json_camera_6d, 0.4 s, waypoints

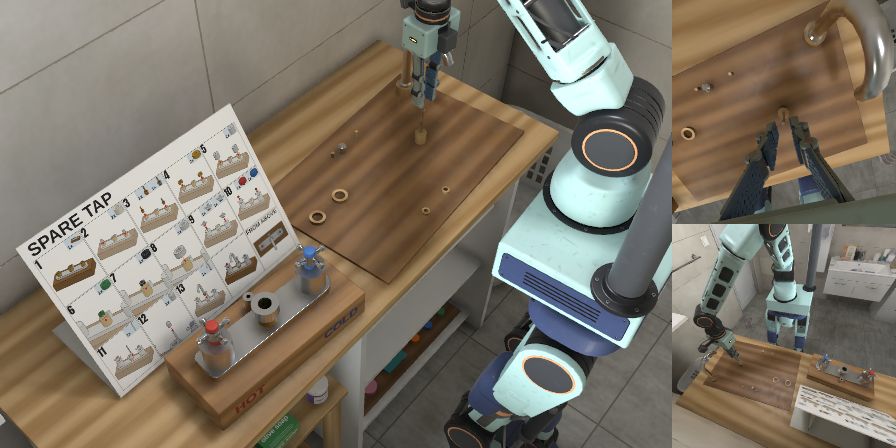R 174 -258 1516, 1 65 76, 71 -54 45, 21. Base. Camera 1126, -1 -65 -76
{"arm": {"position": [0.174, -0.258, 1.516], "rotation": [-0.703, -0.538, 0.466, 0.711, -0.539, 0.451], "gripper": 0.021}, "base": [0.000, 0.000, 0.000]}

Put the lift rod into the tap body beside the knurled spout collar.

{"arm": {"position": [0.175, -0.229, 1.548], "rotation": [-0.703, -0.539, 0.464, 0.712, -0.540, 0.449], "gripper": 0.021}, "base": [0.000, 0.000, 0.000]}
